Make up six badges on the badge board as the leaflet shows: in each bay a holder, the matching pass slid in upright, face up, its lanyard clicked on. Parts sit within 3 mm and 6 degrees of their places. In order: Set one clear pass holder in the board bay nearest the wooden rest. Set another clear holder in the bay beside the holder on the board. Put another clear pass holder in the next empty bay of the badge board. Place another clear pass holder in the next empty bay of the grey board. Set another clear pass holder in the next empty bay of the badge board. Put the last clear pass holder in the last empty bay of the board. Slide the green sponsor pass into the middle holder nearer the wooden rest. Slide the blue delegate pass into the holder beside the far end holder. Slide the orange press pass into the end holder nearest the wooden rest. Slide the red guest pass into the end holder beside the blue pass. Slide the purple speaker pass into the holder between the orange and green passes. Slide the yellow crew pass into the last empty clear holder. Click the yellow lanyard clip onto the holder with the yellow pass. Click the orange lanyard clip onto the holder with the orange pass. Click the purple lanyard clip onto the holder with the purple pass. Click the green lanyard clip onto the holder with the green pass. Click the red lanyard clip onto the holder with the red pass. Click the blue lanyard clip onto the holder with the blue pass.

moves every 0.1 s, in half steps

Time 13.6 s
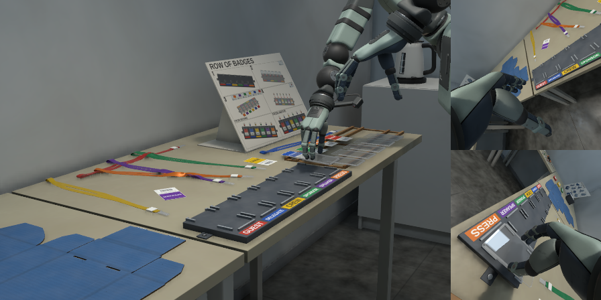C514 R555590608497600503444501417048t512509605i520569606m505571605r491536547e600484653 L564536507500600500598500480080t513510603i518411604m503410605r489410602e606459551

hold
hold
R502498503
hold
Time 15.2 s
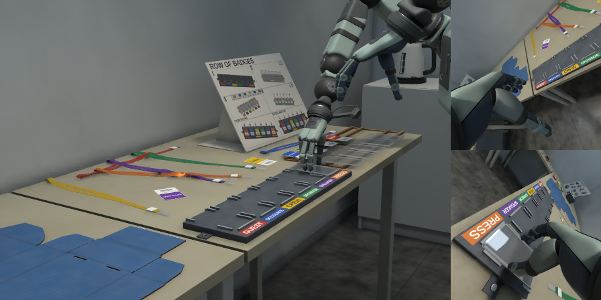C514 R555596607498600500443499418048t512509605i520569606m505571605r491536547e597490654 L564536507500600500598500480080t513510603i518411604m503410605r489410602e606459551

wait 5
R504500502
hold
hold
hold
hold
R503498500
hold
hold
Rt501508499i500498499m500495499
Rt501501500i500503500m500501500r500499503
Rt501492500i500509500m500507500r500498507
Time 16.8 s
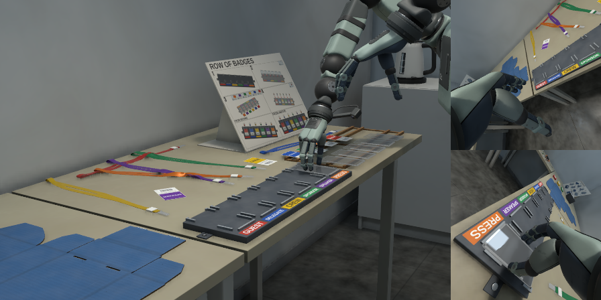C514 R555596607498600500443499418049t512509605i519570605m505572605r491535549e597490654 L564536507500600500598500480080t513510603i518411604m503410605r489410602e606459551

Rt501489500i500511500m500508500r500499506
Rm500507500r500500505
Rr500500503
hold
hold
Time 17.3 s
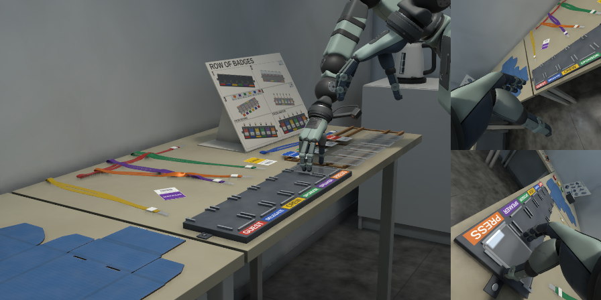C514 R555596607498600500443499418069t513498605i520580605m505580605r491534556e597490654 L564536507500600500598500480080t513510603i518411604m503410605r489410602e606459551

hold
hold
R512482516
R525466534
R542462556
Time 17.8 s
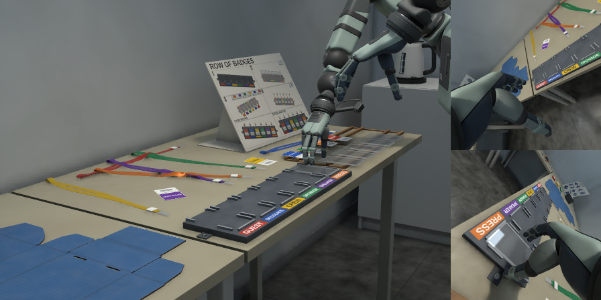C514 R558592611498600500443499418069t513498605i520580605m505580605r491534556e599486657 L564536507500600500598500480080t513510603i518411604m503410605r489410602e606459551

R556468573500498500500
R562480584
R562490584
R565496584
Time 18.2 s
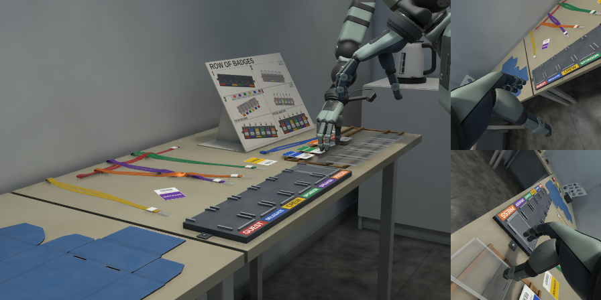C514 R571588629498600500443499418069t513498605i520580605m505580605r491534556e605478669 L564536507500600500598500480080t513510603i518411604m503410605r489410602e606459551

R565496584
R565498584
R562500584
R557500584
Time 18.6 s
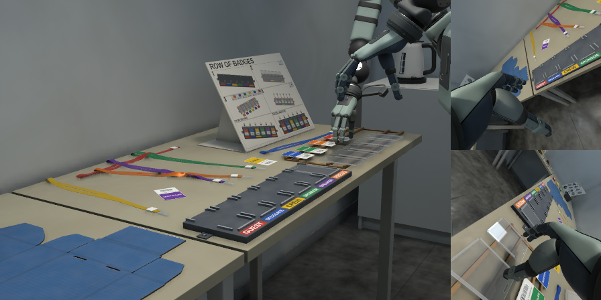C514 R584588646498600500443499418069t513498605i520580605m505580605r491534556e612476684 L564536507500600500598500480080t513510603i518411604m503410605r489410602e606459551

R555500588500500497500
R549500590
R545500594
R549498596
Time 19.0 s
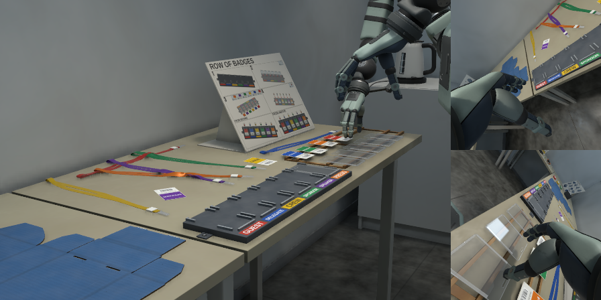C514 R594588666499600500443499418069t513498605i520580605m505580605r491534556e624476699 L564536507500600500598500480080t513510603i518411604m503410605r489410602e606459551

R556498593
R565500588
R572500581
R578500572
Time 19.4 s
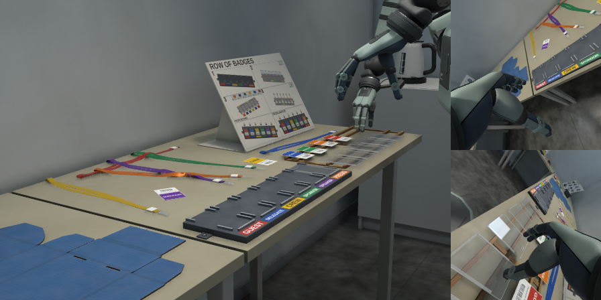C514 R608588684499600500443499418069t513498605i520580605m505580605r491534556e638475708 L564536507500600500598500480080t513510603i518411604m503410605r489410602e606459551

R582502567e524496505
R574506570e496504501
R562510574500498497500e489514508
R546518563e500522520
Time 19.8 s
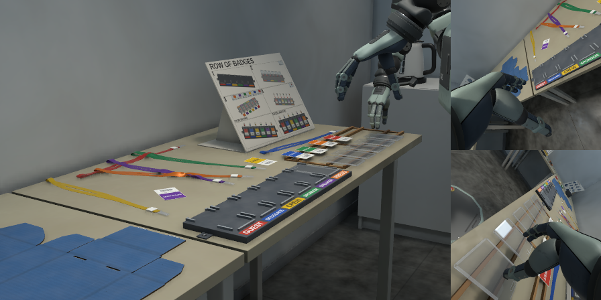C514 R622590699500600500444500417069t513498605i520580605m505580605r491534556e641476709 L564536507500600500598500480080t513510603i518411604m503410605r489410602e606459551

R534522542e505524524
R519514523
R508504507
hold
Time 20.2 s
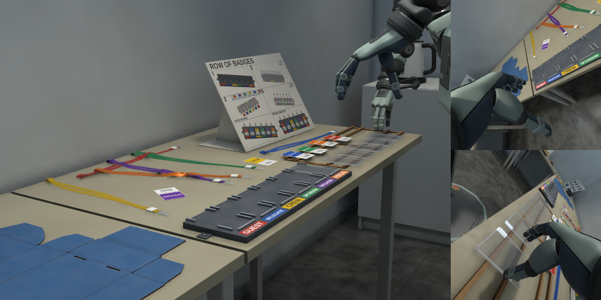C514 R625592704500600500444500417069t513498605i520580605m505580605r491534556e642479713 L564536508499600500598500480080t513510603i518411604m503410605r489410602e606459551

hold
hold
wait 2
R499500498
hold
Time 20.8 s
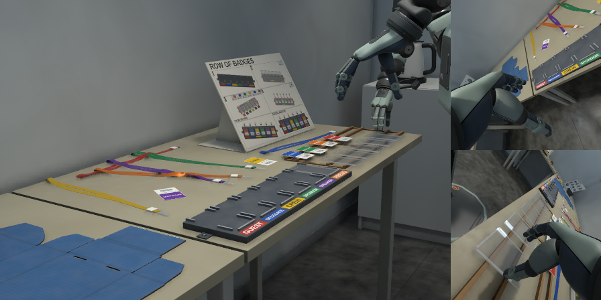C514 R625592703500600500444500417069t513498605i520580605m505580605r491534556e642479713 L564536508499600500598500480080t513510603i518411604m503410605r489410602e606459551

hold
R502498499
hold
R503504500
R506514501501502502500
R507520502
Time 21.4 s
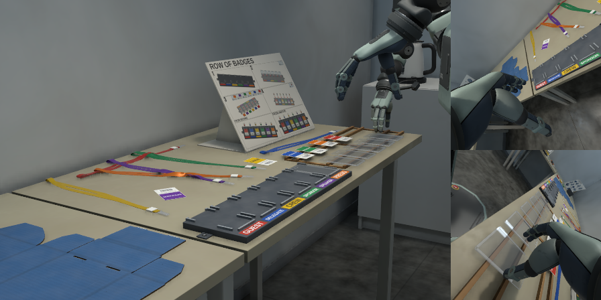C514 R625594703500600500444500417069t513498605i520580605m505580605r491534556e642480714 L564536507500600500598500480080t513510603i518411604m503410605r489410602e606459551

R508522504
R505520504
R504514502
R503510500
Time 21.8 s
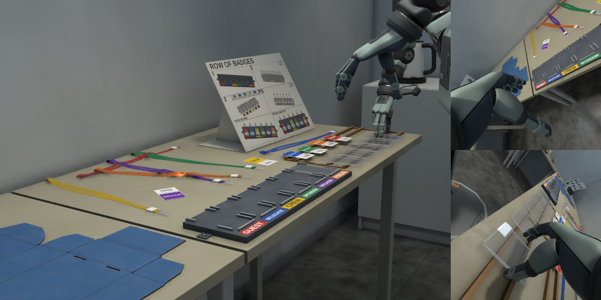C514 R626598704499600500443500418069t513498605i520580605m505580605r491534556e642484716 L564536508500600500598500480080t513510603i518411604m503410605r489410602e606459551

hold
R502502499
hold
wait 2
Rt500503500i500497500m500496500
